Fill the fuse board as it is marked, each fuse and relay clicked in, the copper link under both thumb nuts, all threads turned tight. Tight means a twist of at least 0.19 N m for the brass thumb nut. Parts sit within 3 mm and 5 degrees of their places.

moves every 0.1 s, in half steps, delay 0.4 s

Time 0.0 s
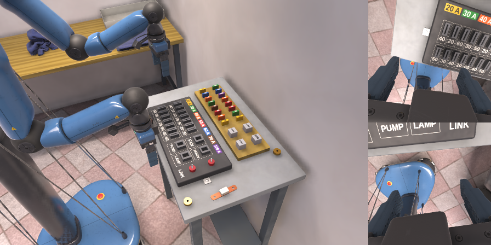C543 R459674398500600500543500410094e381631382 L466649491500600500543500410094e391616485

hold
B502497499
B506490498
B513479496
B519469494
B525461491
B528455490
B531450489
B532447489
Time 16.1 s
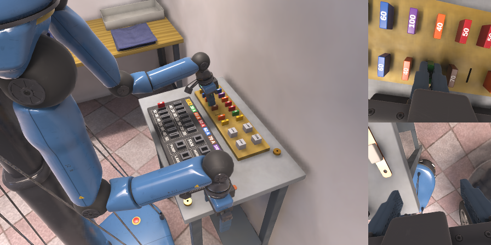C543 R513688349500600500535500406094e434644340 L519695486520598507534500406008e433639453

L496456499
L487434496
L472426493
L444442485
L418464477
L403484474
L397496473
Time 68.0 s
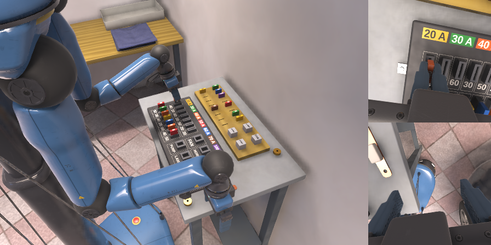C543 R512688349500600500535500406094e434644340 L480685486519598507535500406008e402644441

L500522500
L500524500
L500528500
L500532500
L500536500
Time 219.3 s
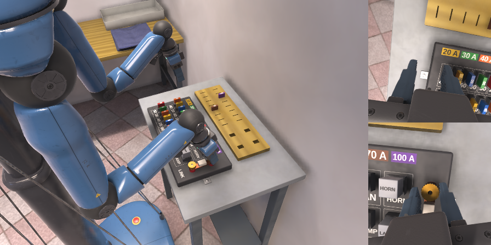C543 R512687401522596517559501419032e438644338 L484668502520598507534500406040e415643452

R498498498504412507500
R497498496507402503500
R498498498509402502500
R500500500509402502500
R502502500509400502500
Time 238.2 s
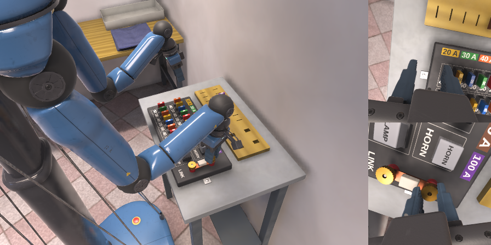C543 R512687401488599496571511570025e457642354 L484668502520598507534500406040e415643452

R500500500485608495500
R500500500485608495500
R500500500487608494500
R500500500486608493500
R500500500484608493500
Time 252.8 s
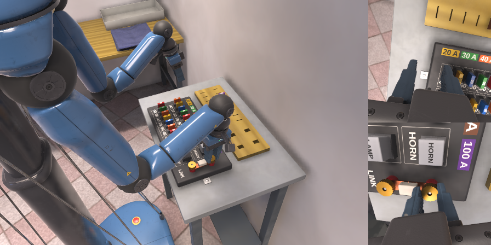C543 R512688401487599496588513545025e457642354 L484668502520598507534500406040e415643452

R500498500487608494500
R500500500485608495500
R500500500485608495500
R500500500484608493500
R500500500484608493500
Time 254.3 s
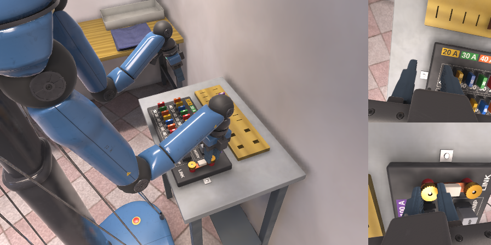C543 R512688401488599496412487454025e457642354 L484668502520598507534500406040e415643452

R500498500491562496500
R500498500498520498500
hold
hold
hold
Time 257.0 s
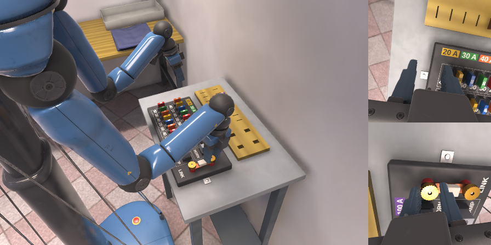C543 R512687401487599495428487432032e458642354 L484668502520598507534500406040e415643452

R500500500513400504500
R500500500513402504500
R500498500513400506500
R500498500513400506500
R500500500511400504500
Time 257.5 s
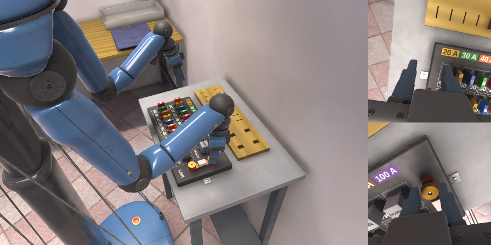C543 R512687401487599496515497401032e458642354 L484668502520598507534500406040e415643452

R500500500513400504500
R500500500513400506500
R498500498513400506500
R498498500513400504500
R500498500513400504500
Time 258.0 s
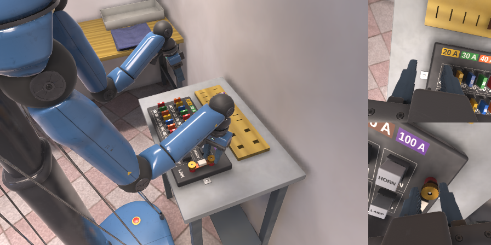C543 R512687401487599495589509455032e458642355 L484668502520598507534500406040e415643452

R500500500513400504500
R500500500509424504500
R500500500504464501500
R500500500502492500485
R500500498500500500500
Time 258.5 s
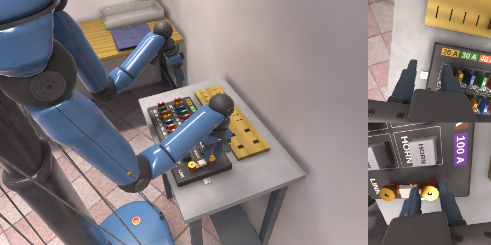C543 R512687401487599496587513548032e458642354 L484668502520598507534500406040e415643452

hold
hold
hold
hold
hold
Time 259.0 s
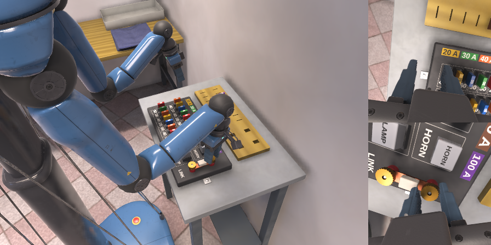C543 R512687401487599495564512576032e458642354 L484668502520598507534500406040e415643452

hold
R500500500496542499500
R500500500489584496500
R500500500487596496500
R500500500487596496500
R500500500487598494500
R500500500487598494500
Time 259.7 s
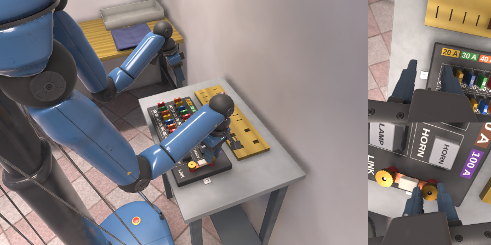C543 R512687401487599496574512566025e458642354 L484668502520598507534500406040e415643452

R500500500487598494500
R500500500487598494500
R500500500485600495500
R500500500487596496500
R500500500491574498500
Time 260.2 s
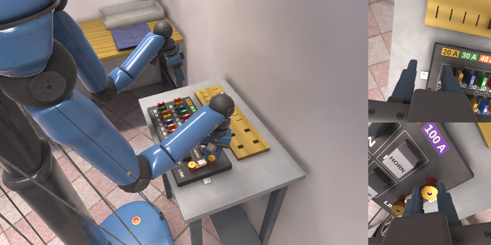C543 R512687401487599496597512479025e458642354 L484668502520598507534500406040e415643452

R498500500493550497500
R498500500496538499500
R498500500496534499500
R500500500496532499500
R500500500496536499500
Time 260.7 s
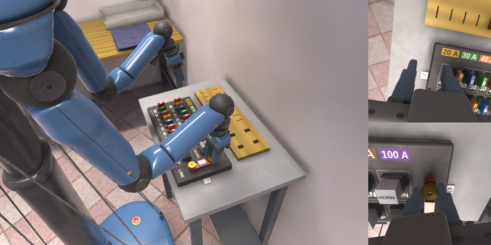C543 R512687401487599495550502413026e458642354 L484668502520598507534500406040e415643452

R500500500494548499500
R498500500493556497500
R498500500495546497500
R498500500496532499500
R500500500496524499500
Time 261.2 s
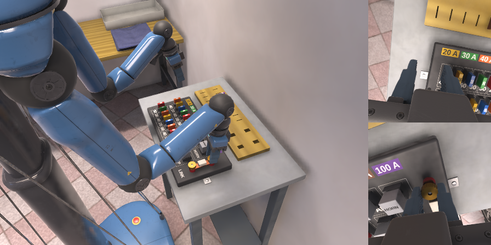C543 R512687401487599495520498402026e458642354 L484668502520598507534500406040e415643452

R500500500498522498500
R500500500498522498500
R500500500496524499500
R500500500494538499500
R500500500493554497500
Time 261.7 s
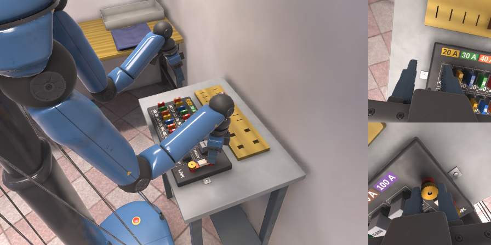C543 R512687401487599495484493401026e458642354 L484668502520598507534500406040e415643452

R500500500491560498500
R498500500491562498500
R502500500491562496500
R504500497491558496500
R505500495493538497500
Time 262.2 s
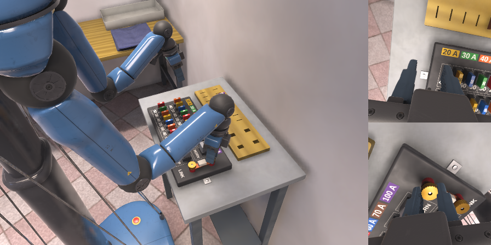C543 R512687401487599496454490412026e458642354 L484668502520598507534500406040e415643452

hold
hold
R502500498500500500500
hold
hold
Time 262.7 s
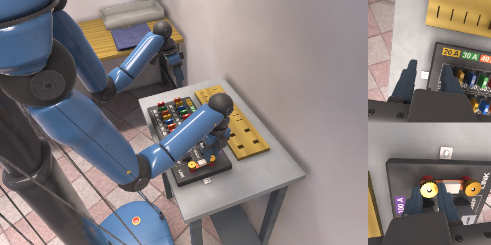C543 R511687402487599496418487445026e458642355 L484668503520598507534500406040e415643452

hold
R500500500500500500500
hold
hold
hold
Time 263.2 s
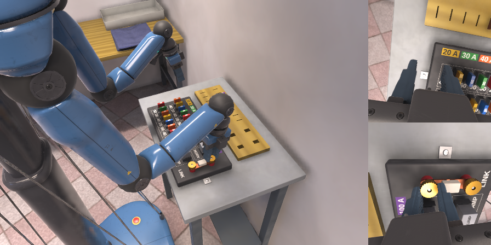C543 R511687402486599496417486446026e458642355 L484668502520598507534500406040e415643452

R500500498500500500510
R500500500500500500508
hold
hold
hold
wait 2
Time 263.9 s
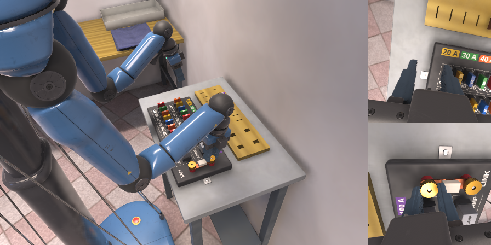C543 R511687402486599497417487446026e458642355 L484668502520598507534500406040e415643452

hold
R503494495
R504490491498496498500
R498488492500484498500
R491488496504470497500
R482492493506458499500
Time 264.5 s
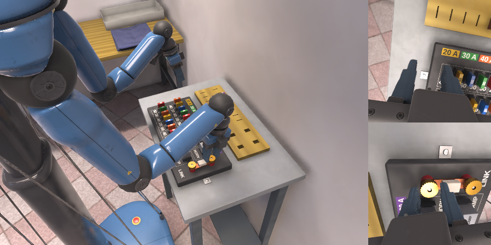C543 R511687402486599496417486446034e458642355 L484668502520598507534500406040e415643452

R478496490508452498500
R473500489508446498500
R469498490507440496500
R469496490507436496500
R471494489506434497500
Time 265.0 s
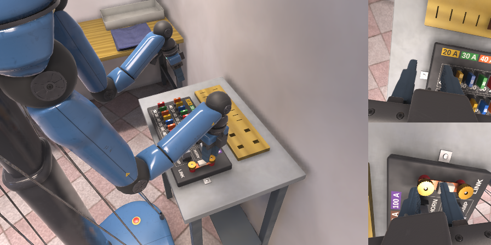C543 R510685400489599496430489430034e456642353 L484668502520598507534500406040e415643452

R476496491506434497500
R476498491506434497500
R478500492506436497500
R482500493504440497500
R484500493503444495500
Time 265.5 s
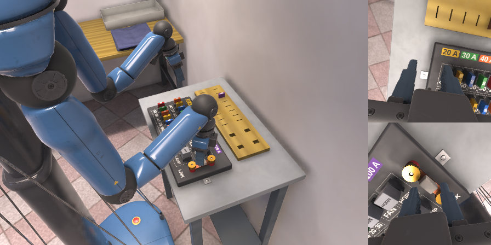C543 R502684397494600498480496402034e448644347 L484668502520598507534500406040e415643452

R487502494503448495500
R489502496502454498500
R491502496500464498500
R495502497500480498500
R498500500
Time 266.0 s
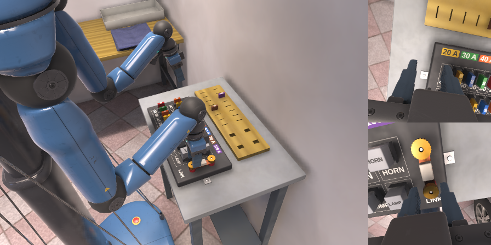C543 R497684395498600500538500408034e442644342 L484668502520598507534500406040e415643452

hold
hold
R500510500
R502518500
R502518500
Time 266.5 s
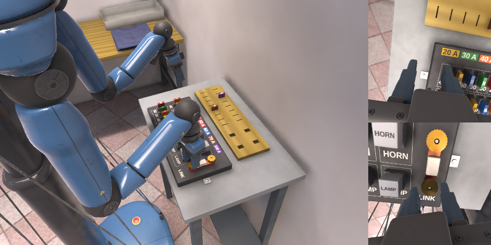C543 R495684394500600500562500421034e439644340 L484668502520598507534500406040e415643452

R500512500
R500506500
hold
hold
R498500500500500502483
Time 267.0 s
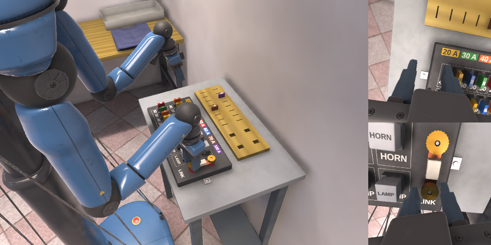C543 R495687395500600500562500421034e439644339 L484668502520598507534500406040e415643452

hold
hold
hold
hold
hold
hold
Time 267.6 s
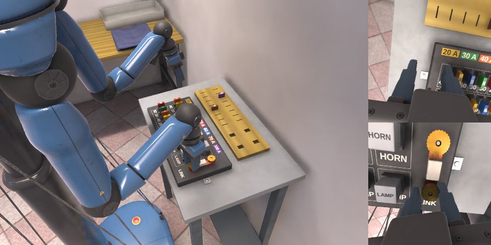C543 R495688395500600500561500421025e439644339 L484668502520598507534500406040e415643452

R500500500500500500490
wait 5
R500500500500512500500
R500500500500526500500
R500500500500534500500
R500500500500534500500
R500498500500522500500
hold
hold
